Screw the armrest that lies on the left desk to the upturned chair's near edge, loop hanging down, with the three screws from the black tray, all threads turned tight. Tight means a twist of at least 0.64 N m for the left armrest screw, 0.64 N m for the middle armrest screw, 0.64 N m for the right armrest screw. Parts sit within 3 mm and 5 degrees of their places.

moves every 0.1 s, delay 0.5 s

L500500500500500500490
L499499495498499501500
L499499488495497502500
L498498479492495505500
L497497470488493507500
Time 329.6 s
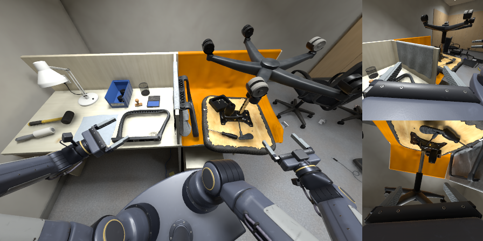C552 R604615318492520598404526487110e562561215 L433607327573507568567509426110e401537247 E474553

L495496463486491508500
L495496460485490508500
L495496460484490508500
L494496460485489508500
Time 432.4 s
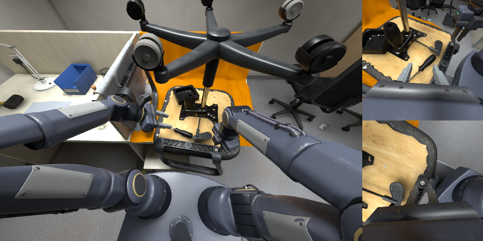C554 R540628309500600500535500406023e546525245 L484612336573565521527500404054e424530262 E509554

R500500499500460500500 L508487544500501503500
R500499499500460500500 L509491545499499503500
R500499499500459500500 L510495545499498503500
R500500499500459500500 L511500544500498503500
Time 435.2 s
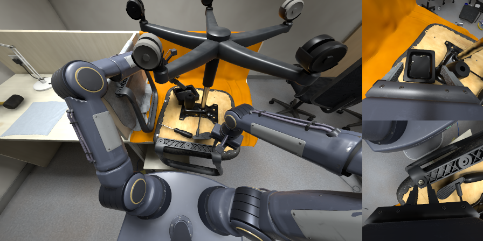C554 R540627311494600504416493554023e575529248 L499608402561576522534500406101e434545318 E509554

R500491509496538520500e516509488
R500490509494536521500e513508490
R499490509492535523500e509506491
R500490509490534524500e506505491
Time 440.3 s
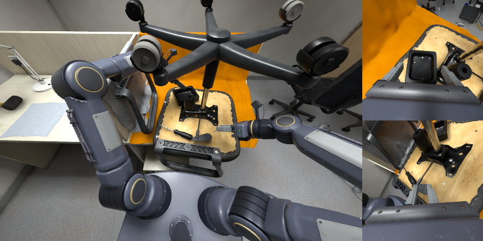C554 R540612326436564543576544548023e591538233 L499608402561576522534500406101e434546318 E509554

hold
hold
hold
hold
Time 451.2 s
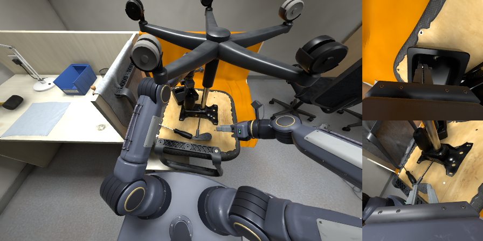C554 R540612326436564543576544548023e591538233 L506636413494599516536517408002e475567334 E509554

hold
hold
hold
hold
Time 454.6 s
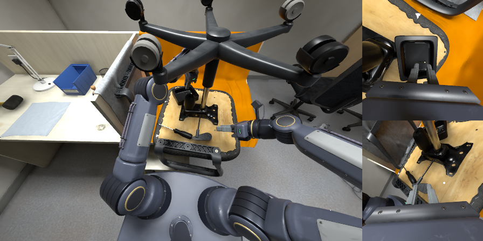C554 R540612326436564543576544548023e591538233 L506622408486598513489486598020e471566335 E509554

L501505499497539502500
L501504499497538502500
L501503499497530501500
L501502499498520501500
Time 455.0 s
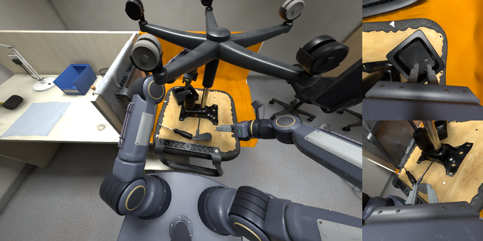C554 R540612326436564543576544548023e591538233 L507625407490599511550495587020e468567337 E509554

L500501499500510501500
L499500499
L498499499500500500500
hold
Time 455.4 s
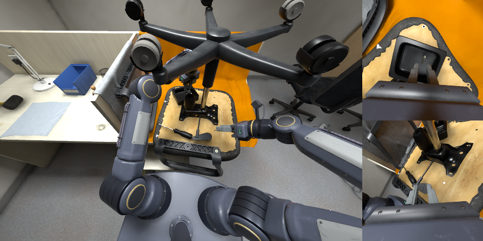C554 R540612326436564543576544548023e591538233 L508627407494599511587500549020e465568338 E509554

hold
hold
hold
L499507500500503499500
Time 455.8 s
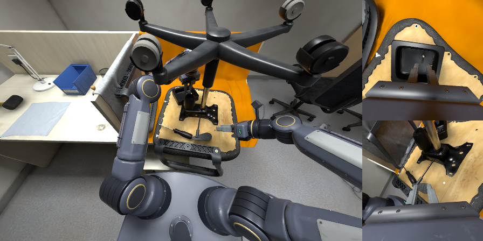C554 R540612326436564543576544548023e591538233 L508627407494599511591501541020e465568338 E509554

L499514500500506499500
L499518500500505499500
L499515501
L499509501
L499503499
hold
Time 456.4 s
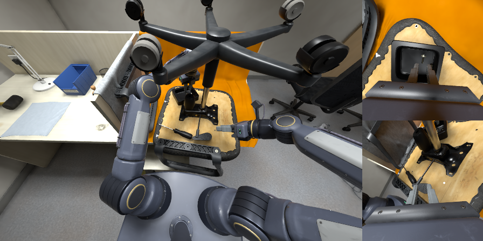C554 R540612326436564543576544548023e591538233 L508629407495599511592501538020e463569338 E509554

hold
hold
L499501500
L499503500
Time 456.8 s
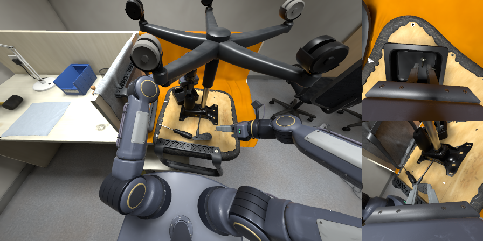C554 R540612326436564543576544548023e591538233 L508635408496599511594500535020e463570339 E509554

L498504500
L498503499
L499503499
L499502500
L499502500500500501500
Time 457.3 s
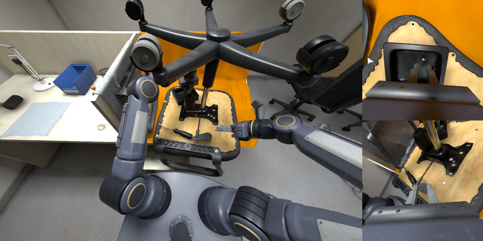C554 R540612326436564543576544548023e591538233 L508636408496599511594500535020e463571339 E509554

L499502500
L499503499
L499503499
L499499499
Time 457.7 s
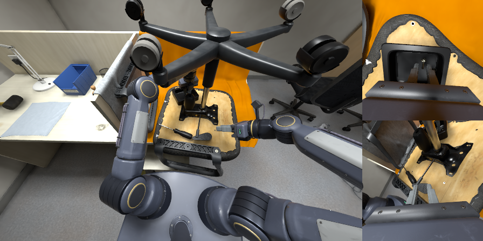C554 R540612326436564543576544548023e591538233 L507637408496599511594500535020e462571340 E509554

hold
hold
hold
hold
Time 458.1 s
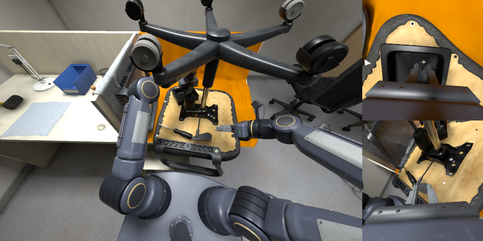C554 R540612326436564543576544548023e591538233 L507638408495599511594501535020e463571340 E509554

hold
hold
L499499499501500500480
hold
L499499499500500500500
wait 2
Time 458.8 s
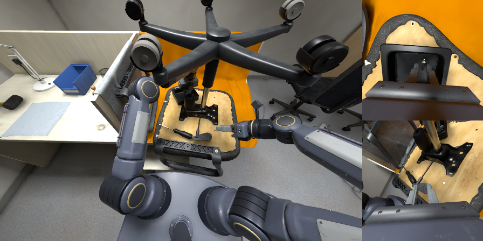C554 R540612326436564543576544548023e591538233 L507638408495599511594501535021e463571340 E509554

hold
hold
hold
R489498501498501502500 L500489498
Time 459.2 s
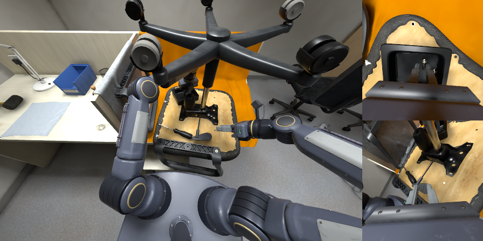C554 R540612326436564543576544548023e591538233 L507638408495599511594501535005e463571340 E509554

R477497504496503505500 L501479497
R463495507494505508500 L501472496
R454494509492506511500 L500471494500498499500
R450493510491506512500 L497475490501492496500
R452493510491506511500 L493483485501484492500
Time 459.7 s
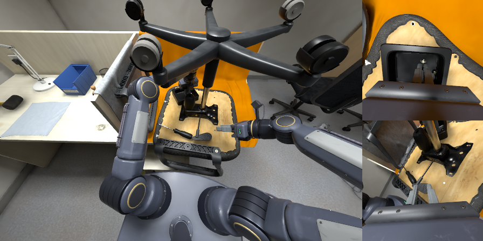C554 R539612326436564543576544548023e591537234 L507638408495599511594501535004e463570339 E509554

R461494508492505509500 L489491479500473487500
R474495504495503506500 L486498474498465482500
R487497502498502504500 L485501471496461480500
L485501471495461481500
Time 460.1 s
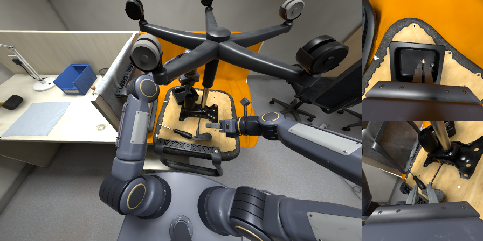C554 R523610330431560541572559537023e579530245 L508626406496599512593500538004e461565336 E509554

R500499499 L486500472492462481500
L486500472490463480500
L485500472488463480500
L485499471486463481500
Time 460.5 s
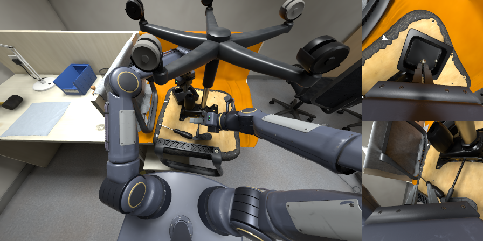C554 R509609333427556539567570526023e568527251 L503623397512598513566482573004e444553328 E509554

L488499472484464482500
L491499473483465483500
L493498474481465484500
L495496475480467485500
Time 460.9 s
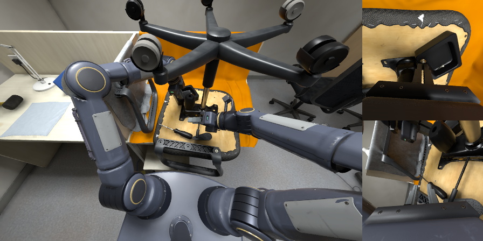C554 R508608333427555540566570525023e568527251 L496624385533593514508482598004e430544315 E509554

L498496476480467486500
L500496476479467487500
L503495476478467488500
L505494478478468489500
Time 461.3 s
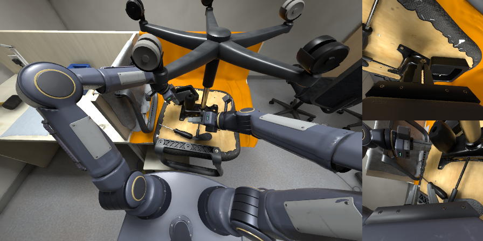C554 R508608334427555540566570525023e568527251 L492624373550585515453511588004e423539303 E509554

L507494477477467490500
L508494478477467490500
L509493478477467489500
L508493478477468489500
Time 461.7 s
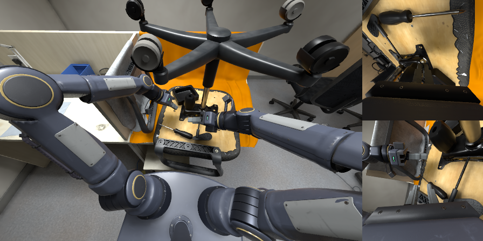C554 R508608334427555540566570525023e568527252 L491622363559579518424547545004e422535293 E509554

L508493478476468489500
L508494478476468488500
L508494479477469488500
L508494480478471489500
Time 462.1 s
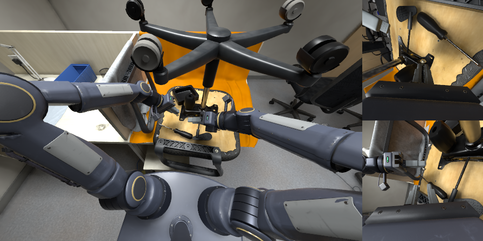C554 R508608334427555540566570525023e568527252 L494620354561576521425564487004e423532284 E509554

L506495484483478491500
L504497489489486494500
L502498495494493497500
hold
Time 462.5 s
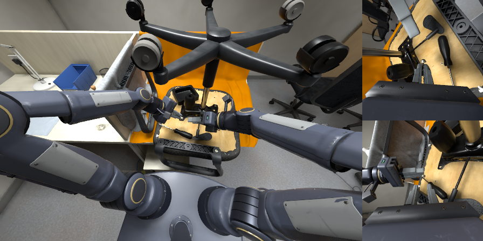C554 R508608334427555540566570525023e568527252 L497617344563574525456560433004e423530275 E509554

hold
hold
hold
hold
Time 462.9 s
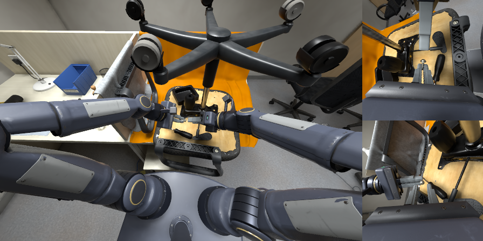C554 R508608334427555540567570525023e568527252 L499615339564572527485546412004e422530271 E509554

hold
hold
hold
L501499499500499500500
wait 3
R495503501
R491506503500500499500
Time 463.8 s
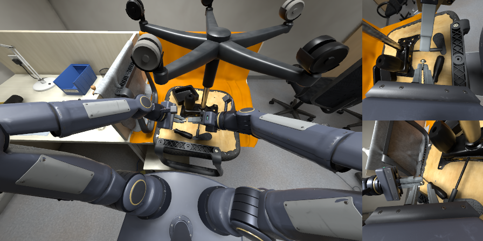C554 R508608334427555540567570525023e568527252 L500615339564572527486545412004e422530271 E509554

R490507504
R490506504
R491505503
R494504502
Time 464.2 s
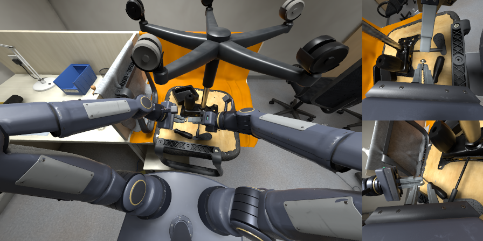C554 R508609334427555540566570525023e567527253 L500615339564572527487545412004e422530271 E509554

R497502501
R499500500
hold
R500499499500500500477
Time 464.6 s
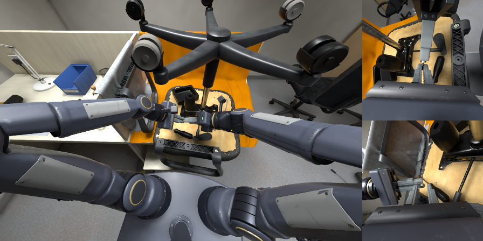C554 R504612336427556540567570525023e560526257 L500615339564572527487545412004e422530271 E509554

hold
hold
hold
hold
R500500499
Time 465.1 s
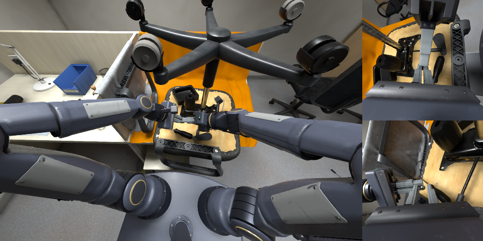C554 R502613337427556540567570525023e559526258 L500615339564572527487545412004e422530271 E509554

hold
hold
L500500499500500500512
hold
hold
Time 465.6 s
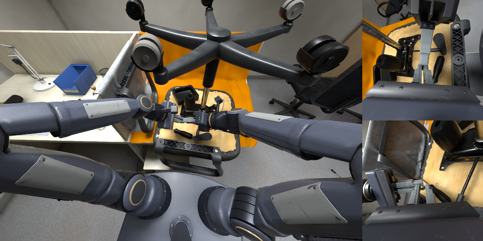C554 R502613337427556540567570525014e559526258 L500615339564572527486545412004e422530271 E509554

L500499499
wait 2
L497495497
L490488495
L486483501498499500540
L484481514493496499540
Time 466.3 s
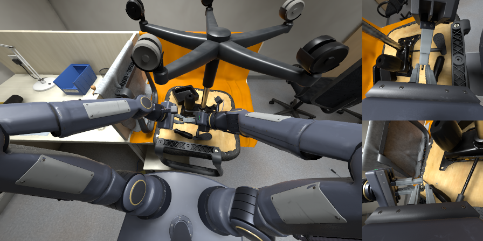C554 R502613337427556540567570525014e559526258 L500615339564572527487545412016e422530271 E509554

R500500499502497497500 L485483529488492499540
R500501497507493492500e498499496 L487485541484490500540
R501502494512487487500 L490488547484489500540
R501503492517481481500 L493490549485488499540
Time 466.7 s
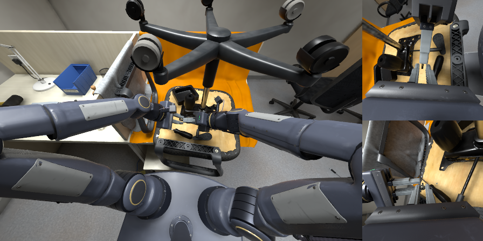C554 R502613337427556540567570525014e559526258 L497612338564572527487545412016e421530266 E509554

R501503491520476477500 L497493548487488499540
R501503489521473475500 L501496548490489499540
R502504489521471476500 L506500548493489498529
R502504490519470477500e495500493 L510503548495489497500
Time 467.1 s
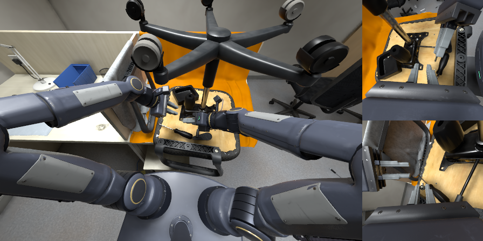C554 R502613336429559538570562535014e559526257 L491605352561576520498527404035e423531278 E509554

R501504489517468477500e491499495 L513506548497490496500
R501503489516467477500e492499496 L515508547498491496500
R502503489515467479500e493499498 L514507540499492497500
R502504489514465479500 L511505529500494497500
